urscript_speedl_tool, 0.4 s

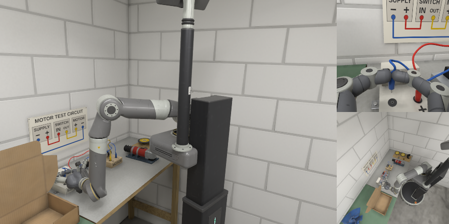R -539 590 1079, -81 0 59, 58 5 81, 0, tips 0 -14 157, 30 125 157, 0 8 160, -30 126 156. Base. Camera 1561, 1 22 98, 100 -3 0

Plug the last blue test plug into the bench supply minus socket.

speedl(in_tool([-0.016, 0.001, -0.006, 0.01, -0.03, -0.01]), a=5)
rq_move(255)
set_thumb([0.000, 0.000, 0.000])
set_index([0.000, 0.000, 0.000])
set_middle([0.000, 0.000, 0.000])
set_ring([0.000, 0.000, 0.000])
set_base([0.000, 0.000, 0.000])
